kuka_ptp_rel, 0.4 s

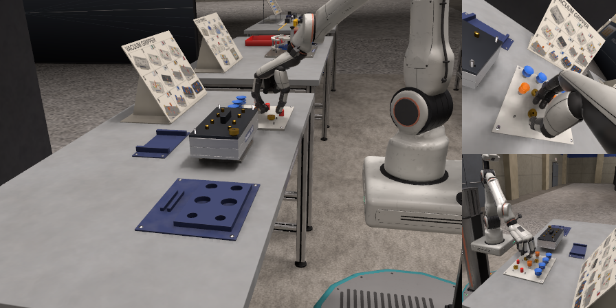R joints 41 -3 126 26 32 -59, 484 -271 43, 0 0 -100, 96 -28 0, 31, tips 21 40 176, 34 93 178, 9 93 178, -14 57 94, -30 55 84. Torso joints 374. Base. Camera 251 1203 468, 23 -90 -37, -97 -23 -4

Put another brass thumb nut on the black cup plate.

PTP_REL {A1 0.10, A2 1.56, A3 1.23, A4 4.03, A5 -2.60, A6 -3.10}
GRIP(31.5)
